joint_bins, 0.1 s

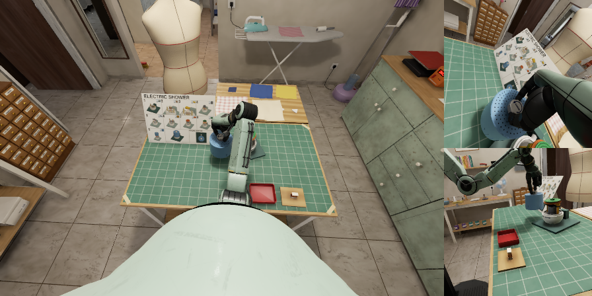R joints 7 26 95 29 -97 -44, 669 36 1061, -1 0 -100, 69 72 -1, 20, tips 19 29 149, 21 83 150, 8 54 76, -14 52 68. Torso joints 780. Camera 103 4 1750, 58 3 -81, 5 -100 0

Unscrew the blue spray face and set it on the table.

125 121 125 124 140 130 12 128 128 128 128 128 128 128 128 128 128 128 128 128
